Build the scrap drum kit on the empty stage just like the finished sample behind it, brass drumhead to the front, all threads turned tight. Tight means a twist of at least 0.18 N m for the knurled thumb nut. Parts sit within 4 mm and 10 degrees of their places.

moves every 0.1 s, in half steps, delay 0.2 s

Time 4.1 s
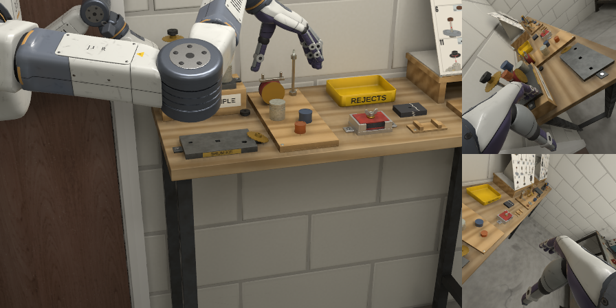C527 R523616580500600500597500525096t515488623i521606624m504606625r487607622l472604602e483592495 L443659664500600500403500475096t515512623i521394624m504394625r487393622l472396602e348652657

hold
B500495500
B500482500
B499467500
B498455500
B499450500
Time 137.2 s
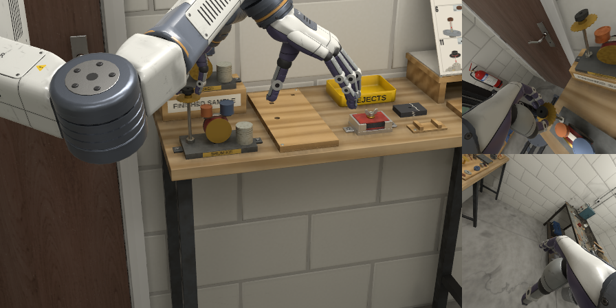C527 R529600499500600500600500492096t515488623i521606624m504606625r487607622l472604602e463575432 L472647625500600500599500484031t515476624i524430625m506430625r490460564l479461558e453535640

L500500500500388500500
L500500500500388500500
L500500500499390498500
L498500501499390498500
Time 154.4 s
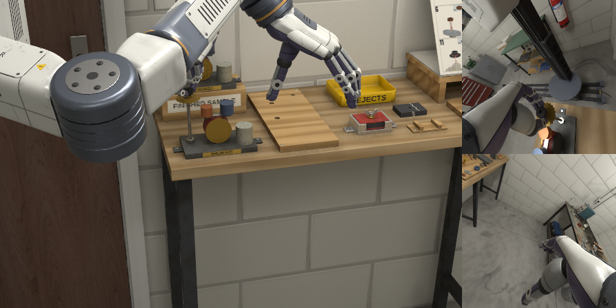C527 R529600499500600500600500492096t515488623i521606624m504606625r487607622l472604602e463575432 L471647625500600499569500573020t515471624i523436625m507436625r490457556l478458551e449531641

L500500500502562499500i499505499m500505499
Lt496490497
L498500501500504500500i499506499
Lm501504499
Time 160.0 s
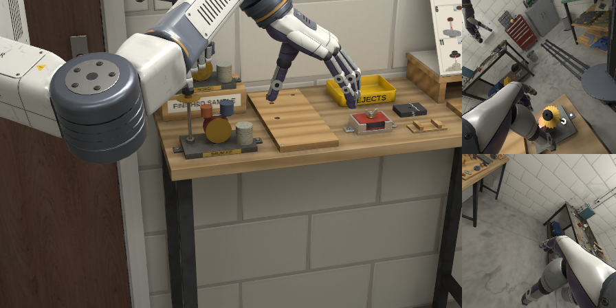C527 R529600499500600500600500492096t515488623i521606624m504606625r487607622l472604602e463575432 L472640625500600500480500598072t515512623i515395623m506456574r490460566l478461560e446517633

L493504500505500482500t500487501e456492538
L488504501508498473500i500510500e422494566
L484504499508498465500i500511500e390502588
L483506497507498461500t500497498i500511500
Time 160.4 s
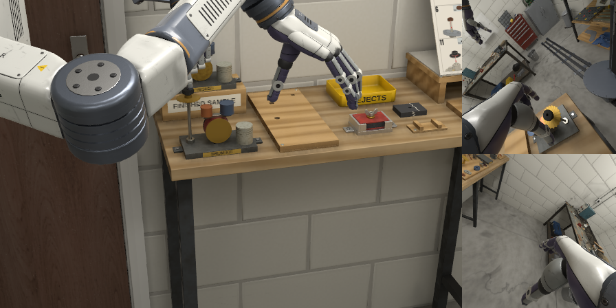C527 R529600499500600500600500492096t515488623i521606624m504606625r487607622l472604602e463575432 L472641625506600502480500598052t515501625i515412626m506456574r490460566l478461560e447516632

L485508496509498460500t500493499i500505500
L486508497510498459500t500490500i500505500
L486508497509498460500t500489500i500504500
L487508495509498460500t500489500e382566557
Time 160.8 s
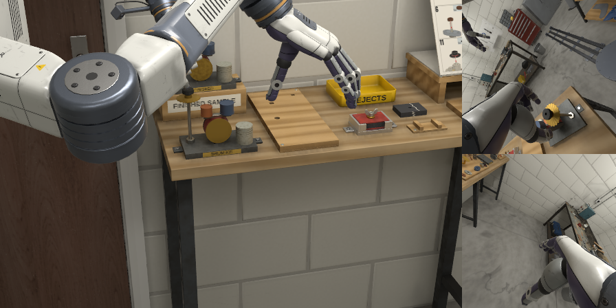C527 R529600499500600500600500492096t515488623i521606624m504606625r487607622l472604602e463575432 L469642625530595507478499598039t515494624i515424626m506456574r490460566l478461560e425519649

L487508495509498460500t500496500i500507499l501500499e399566543
L488508494510498462500t500501500i500501500l501500500e418562530
L488510494510498462500t500498499i500503499e440556522
L489510495512496460500t501486498i501511498m500500498r500500498l500499498
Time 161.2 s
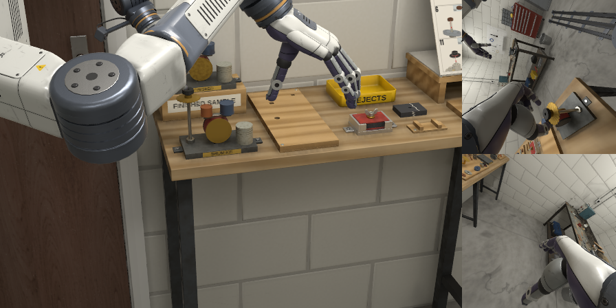C527 R529600499500600500600500492096t515488623i521606624m504606625r487607622l472604602e463575432 L468643624555583514476499597025t515482624i515428626m506457574r490460566l479461560e401531661

L492510496512492460500t500495500i500498500m500500501r500501500l500499500
L492510496513488462500t500495500i500502500m500500499r500500499l500500499
L494510495516486463500t499504501i499492501m500500501r500500501l500500501
L495510496517484464500
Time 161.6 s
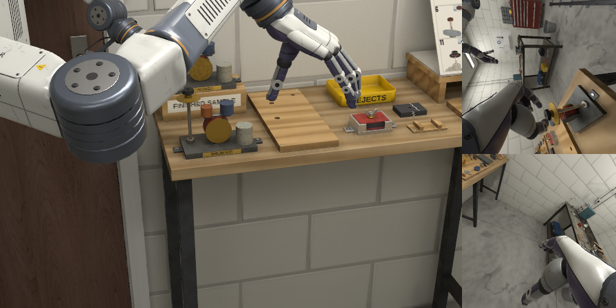C527 R529600499500600500600500492096t515488623i521606624m504606625r487607622l472604602e463575432 L466644623574564521473500596013t516474623i516435624m506457573r490460565l479461559e392541664

L498508494516480467500
L500508493516476470500
L502508492514472471500t500501500
L504508492515470473500
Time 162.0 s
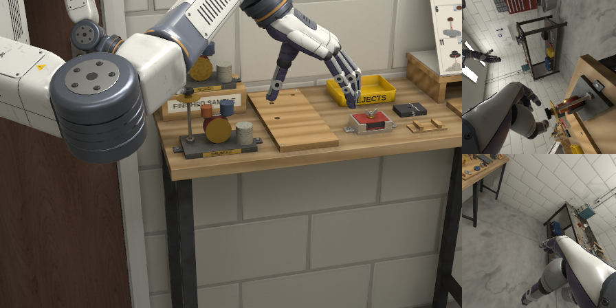C527 R529600499500600500600500492096t515488623i521606624m504606625r487607622l472604602e463575432 L466645623584542535462498592021t515478624i515428625m506457574r490460566l478461559e396552667

L506508491515470475500
L506506491515468475500
L506506491515468475500
L506506491513466477500
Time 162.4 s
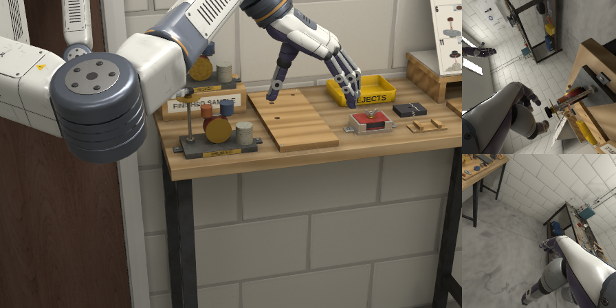C527 R529600499500600500600500492096t515488623i521606624m504606625r487607622l472604602e463575432 L466646622581523554445498583021t515479624i515428625m506457574r490460566l478461559e405568668

L508506490513466477500
L509506489513468477500
L510506490513468477500
L509504492513468477500
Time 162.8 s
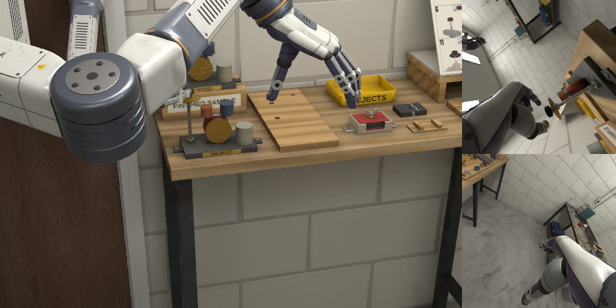C527 R529600499500600500600500492096t515488623i521606624m504606625r487607622l472604602e463575432 L467646621569505572427502569022t515479624i515428625m506457574r490460566l478461559e413587664

L510504493513468477500e510580459
L512506492513468477500e486582459
L513506501512468479500e467576462
L515506519510468483500e464556472
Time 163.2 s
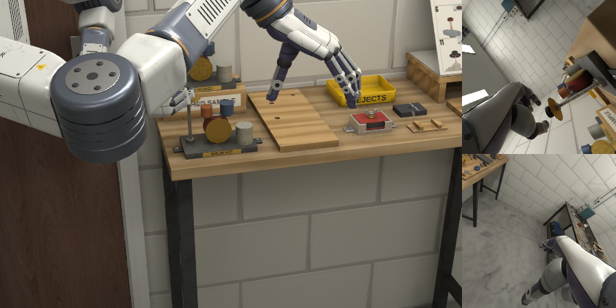C527 R529600499500600500600500492096t515488623i521606624m504606625r487607622l472604602e463575432 L468646620551488585415509552022t515479624i515428625m506457574r490460566l478461559e419603656

L517506535506472488500e469536483
L516504537504480495500e475518493
L512504528502490499500e483506500
hold
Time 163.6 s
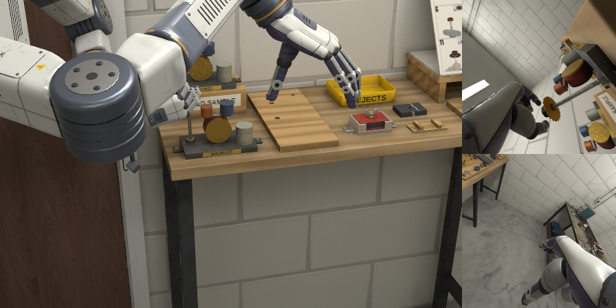C527 R529600499500600500600500492096t515488623i521606624m504606625r487607622l472604602e463575432 L470647623529476593407517533022t515479624i515428625m506457574r490460566l478461559e412615650

hold
hold
L500498500t500495500i500505500
L501498502e490502500
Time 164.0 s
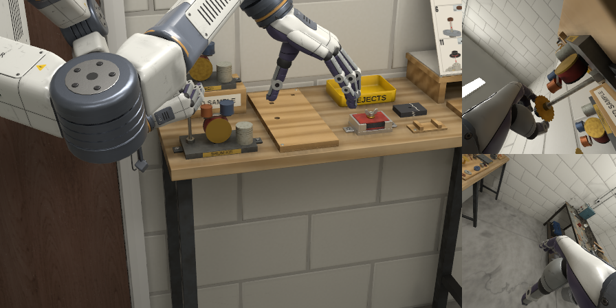C527 R529600499500600500600500492096t515488623i521606624m504606625r487607622l472604602e463575432 L472648627525476594406517529022t515479624i515428625m506457574r490460566l478461559e410616650

L502498503t500495500e486504500
L501500504t500496500i500505500e484504499
L502500503t500496500i500505500e487504499
L502500503t500496500i500505500e487504499
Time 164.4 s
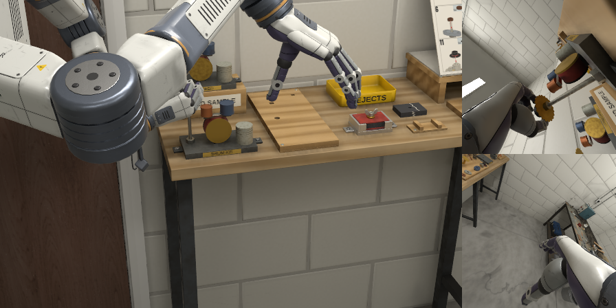C527 R529600499500600500600500492096t515488623i521606624m504606625r487607622l472604602e463575432 L472647627525476594406517529014t515474624i515432625m506457574r490460566l478461559e409616650

L501500504t500496500i500505500e487504499
L501500504t500496500i500505500e487502499
L501500504t500496500i500505500e487502499
L502500506t500496500i501505500e487502499
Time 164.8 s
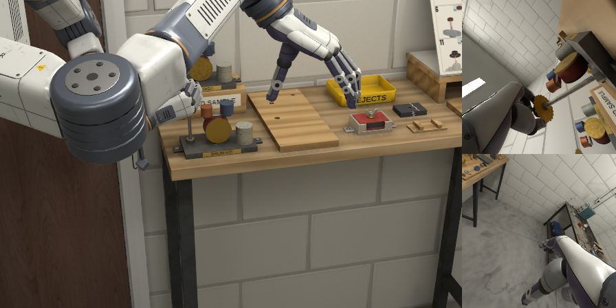C527 R529600499500600500600500492096t515488623i521606624m504606625r487607622l472604602e463575432 L472647628525476594406517529007t515469624i515438626m506457574r490460566l478461559e406617650

Lt500496500i501505500e487502499
L501500504t500499500i500503500
Lt501488496i502513495m500500499r500500499l500500499e489504498
Lt503475490i505524488m500500497r500500497l501500497
